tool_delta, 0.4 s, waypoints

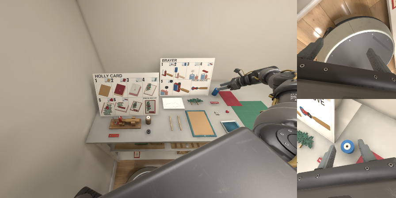R 580 535 600, -46 77 45, 70 0 72, 57. L -256 1069 -112, 17 97 19, 70 -26 67, 110. Head -22 49. Camera 1447, 0 75 66, 100 0 0

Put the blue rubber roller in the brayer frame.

R478499542 L500500500500500500500
